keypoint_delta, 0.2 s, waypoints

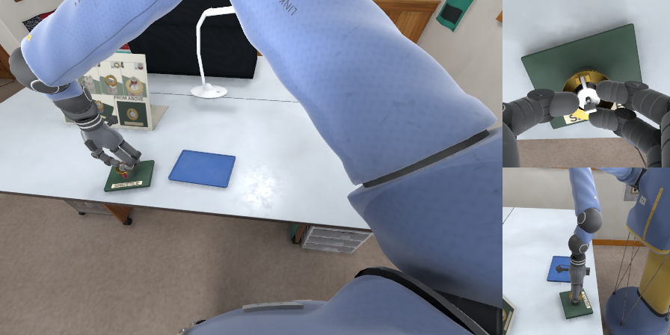R -441 549 468, 1 100 0, 98 -1 -19, 13, tips 0 -19 159, 15 19 161, -15 14 159. Base. Camera 610, 0 77 64, 100 0 0

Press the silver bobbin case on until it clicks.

R501498500512500498487500503t500504497i500496499m500497499 B500500500
